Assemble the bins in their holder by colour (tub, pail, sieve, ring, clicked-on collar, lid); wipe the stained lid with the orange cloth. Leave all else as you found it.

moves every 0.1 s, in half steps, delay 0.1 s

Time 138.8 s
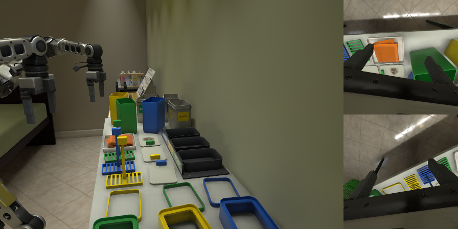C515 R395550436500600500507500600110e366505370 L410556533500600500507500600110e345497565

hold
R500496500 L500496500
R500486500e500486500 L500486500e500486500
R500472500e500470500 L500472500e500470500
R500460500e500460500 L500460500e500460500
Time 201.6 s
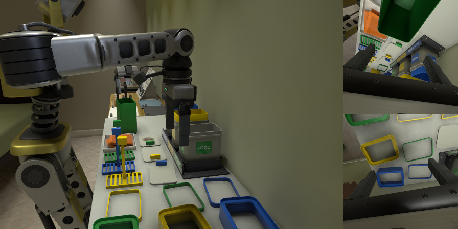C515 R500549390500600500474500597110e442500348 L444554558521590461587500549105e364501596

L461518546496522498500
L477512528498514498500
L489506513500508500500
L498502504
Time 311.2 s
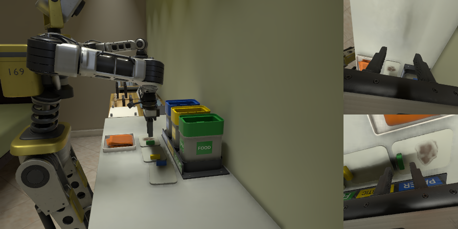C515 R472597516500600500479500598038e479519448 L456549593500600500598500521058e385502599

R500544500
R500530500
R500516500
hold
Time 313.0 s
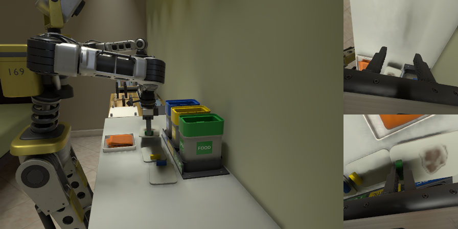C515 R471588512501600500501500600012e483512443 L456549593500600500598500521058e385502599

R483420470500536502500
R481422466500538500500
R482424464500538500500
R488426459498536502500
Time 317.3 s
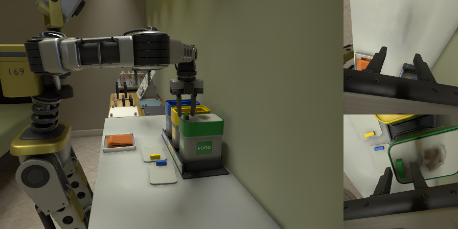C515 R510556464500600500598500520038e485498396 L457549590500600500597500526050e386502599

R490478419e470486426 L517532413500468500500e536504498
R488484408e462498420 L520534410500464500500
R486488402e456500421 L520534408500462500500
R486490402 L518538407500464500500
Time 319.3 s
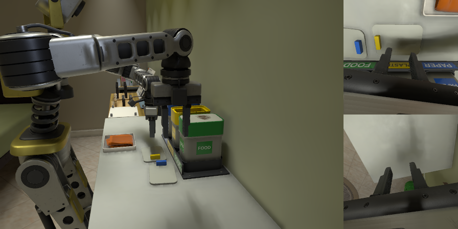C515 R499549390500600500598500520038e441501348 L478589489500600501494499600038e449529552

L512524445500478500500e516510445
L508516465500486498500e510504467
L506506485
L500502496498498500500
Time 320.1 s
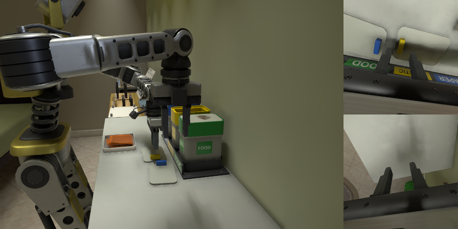C515 R499549390500600500598500520038e441501348 L480593478500600500478500598038e451531543

L500528500500502500500
L500542500
L500552500
L500544500
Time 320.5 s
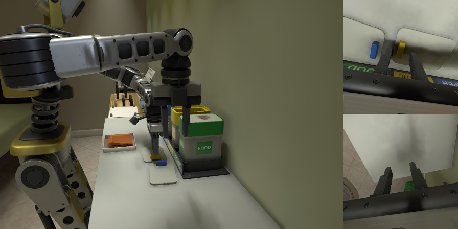C515 R499549390500600500598500520038e441501348 L481601478500600500479500598038e450534542

L500530500
L500516500
hold
hold
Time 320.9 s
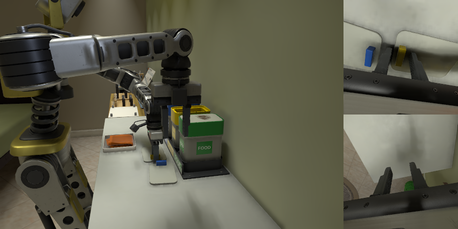C515 R499549390500600500598500520038e441501348 L480606478500600500479500598038e448537541

hold
L500498500500500500462
hold
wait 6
L498488500500502500500
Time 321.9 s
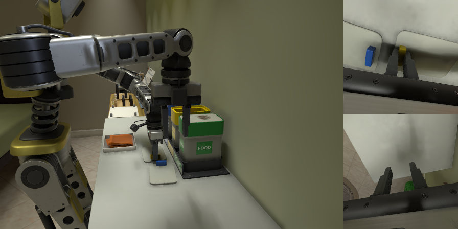C515 R499549390500600500598500520038e441501348 L480606478500600500479500598012e448537541

L496474500500506500500
L490456501500516500500
L480444502500528500500
L473436505500534500500e510462523
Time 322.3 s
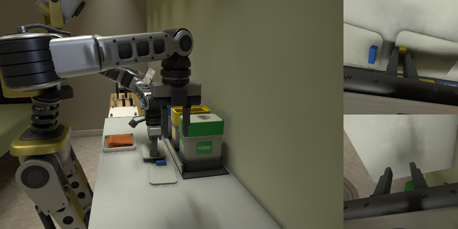C515 R500549390500600500598500520038e441501348 L479599478500600500488500599012e449533544

L469432505500534500500
L470430503502536502500
L470430503502536502500
L472430503500536500500
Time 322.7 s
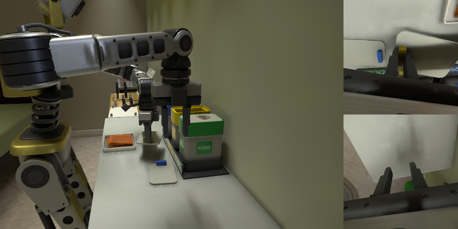C515 R499549390500600500598500520038e441501348 L473586479500600500512500599012e451527548

R500500500 L471432505500536500500
L475430505500536502500
L479428508500536502500
L489428511502536500500
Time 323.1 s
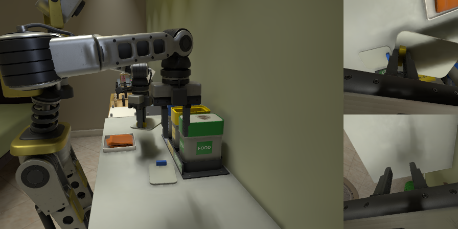C515 R499549390500600500598500520038e441501348 L466568480500600499542501591012e452517551

L502430516502536500500
L524438521500536500500
L543452527500534500500
L557470528500534500500e499472508
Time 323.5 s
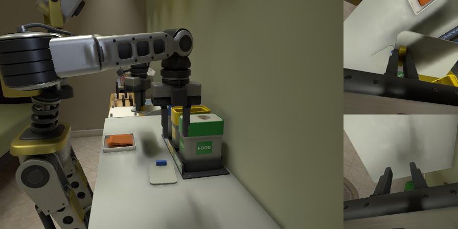C515 R499549390500600500598500520038e441501348 L469554484500600500566500575012e453509554

L566486527500536500500e499478506
L572498528500538500500
L572504526500536500500
L572508526500536498500
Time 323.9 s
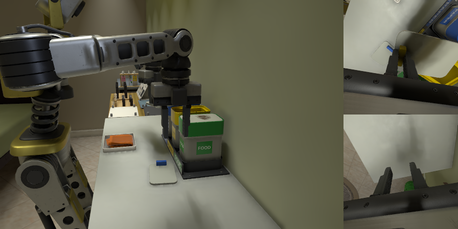C515 R499549390500600500598500520038e441501348 L481551489499600500582501558012e453506555

L570508525500536498500
L568510525500536498500
L562510521500532498500
L543510515502524498500
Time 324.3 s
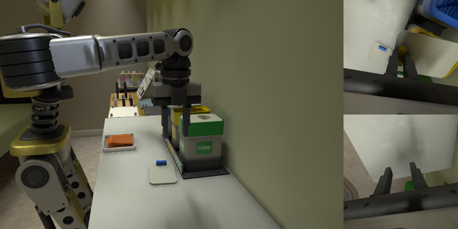C515 R500549390500600500598500520038e441501348 L499553496499600500595501531012e454506551

L525510509502514498500
L512506503500506498500
hold
hold
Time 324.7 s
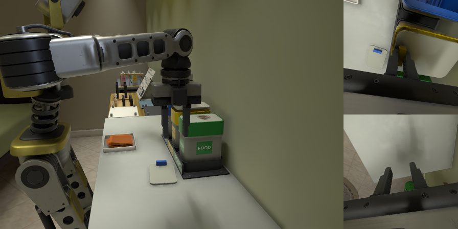C515 R500549390500600500598500520038e441501348 L504555497500600500598500522012e455507550

hold
L498504502
L498510502
L498514502
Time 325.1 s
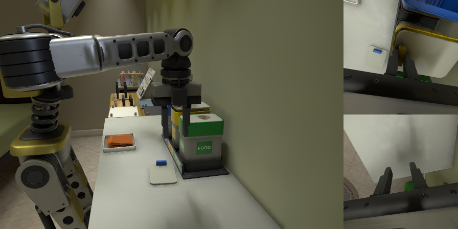C515 R500549390500600500598500520038e441501348 L503556497500600500598500522012e454507550

L500516500
L500516500
L500514500
L500508500
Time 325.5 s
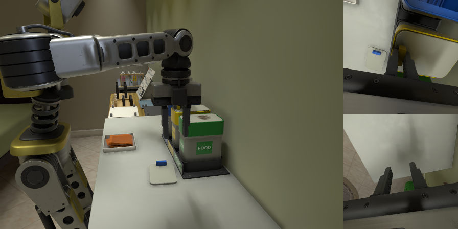C515 R500549390500600500598500520038e441501348 L503559498500600500598500522012e454509550

hold
hold
L500502500500500500526
hold
hold
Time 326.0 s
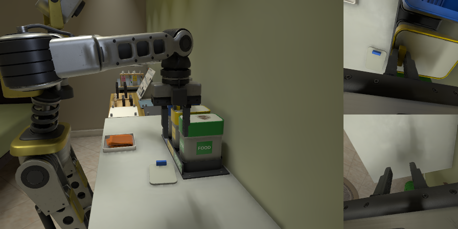C515 R499549390500600500598500520038e441501348 L503560498500600500598500522038e454509550

hold
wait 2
L500484500
L498470498
L489466487500488500500
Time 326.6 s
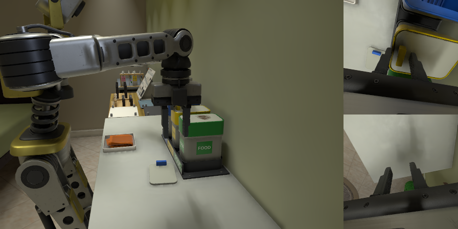C515 R500549390500600500598500520038e441501348 L503557498500600500598500522038e454508550

L481472474500474502500e505480490
L474482463500466500500e505484488
L470494457500464500500e506502483
L471506455500462500500e506512479
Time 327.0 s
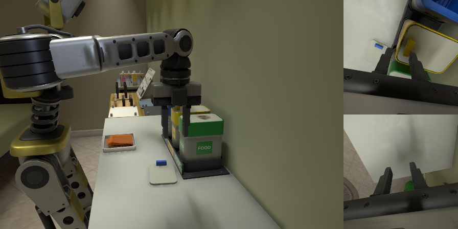C515 R499549390500600500598500520038e441501348 L500552492500600500593500538038e455505549

L473518455500462500500e506510479
L476530459500462500500
L482536464500462500500
L485542468500462500500
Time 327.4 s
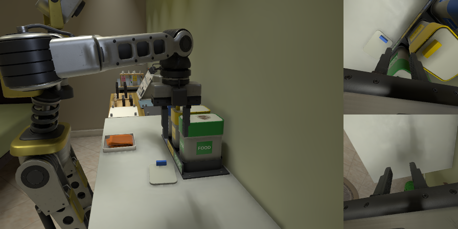C515 R499549390500600500598500520038e441501348 L493557482500600501576499565038e456509543

L487546470498462500500
L489548473498462500500
L491550475500464500500
L495550475500464500500
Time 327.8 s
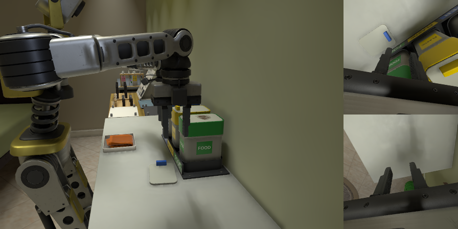C515 R500549390500600500598500520038e441501348 L490567475500600500554500584038e457515539

L494550477500462500500
L494550479500462500500
L492550477500462500500
L492552477500462500500
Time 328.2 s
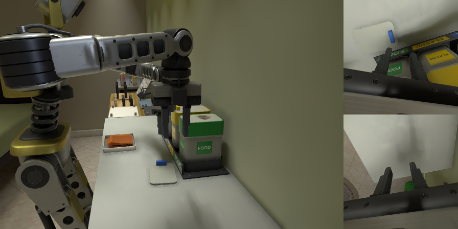C515 R500549390500600500598500520038e441501348 L489578470500600500528500596038e456522534

L494552477500464500500
L496548479500466498500e494522479
L494544481498468498500e494520483
L495534487498476500500
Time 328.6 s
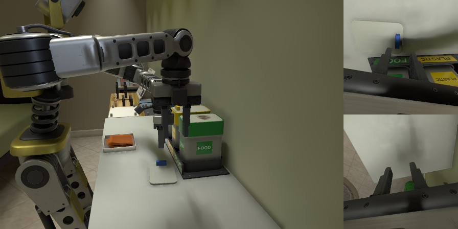C515 R500549390500600500598500520038e441501348 L488589466500600501500499600038e454528529

L499520492500484500500
L500510496
L500502500
hold
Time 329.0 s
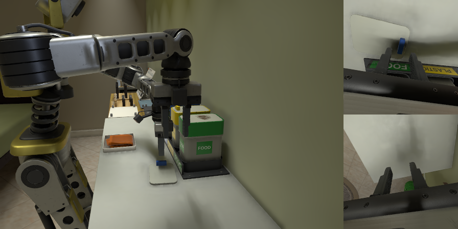C515 R500549390500600500598500520038e441501348 L487594464500600500490500600038e454530527

hold
L500512502
L500528502500498500500
L500544502
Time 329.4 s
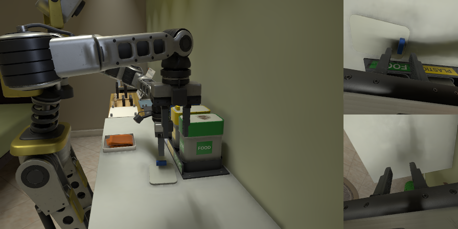C515 R499549390500600500598500520038e441501348 L487594464500600500490500600038e454530527

L500552500
L500544500
L500530500
L500514500
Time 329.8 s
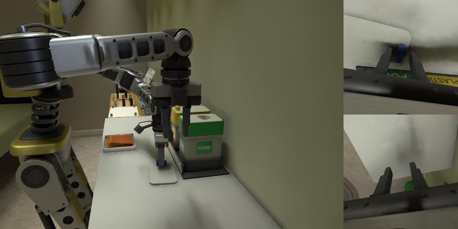C515 R500549390500600500598500520038e441501348 L487605464500600500489500599038e451535525

hold
hold
L500500500500500500462
hold
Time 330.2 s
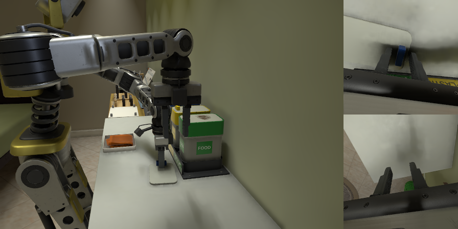C515 R499549390500600500598500520038e441501348 L487606464500600500489500599027e451536525

hold
hold
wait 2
L500488500500498500500
L496472502500494500500
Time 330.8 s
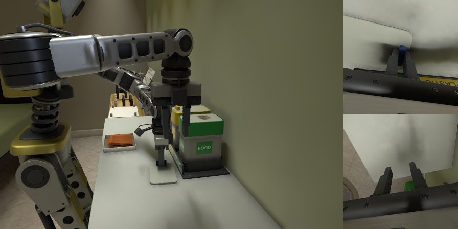C515 R500549390500600500598500520038e441501348 L487606465500600501489500599012e451535525

L487454511500484500500e509480529
L478442520500474500500
L473432525500468500500
L471428525500466502500
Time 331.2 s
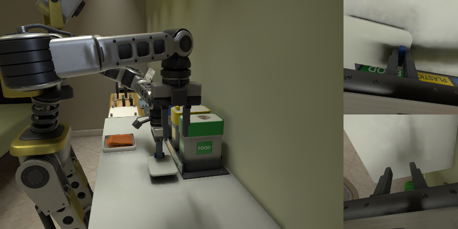C515 R500549390500600500598500520038e441501348 L484595467501600500475500597012e453531533

L469428525500464502500
L469428525500464500500
L469426525500464500500e500476534
L469426527500464502500e501474532
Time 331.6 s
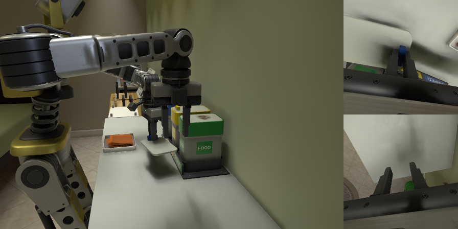C515 R500549390500600500598500520038e441501348 L477579473501600500450500586012e453527542

L473428529500464502500e501468532
L476430534500464500500e502452536
L482430540502464500500e500446542
L487434545500466502500e495440546
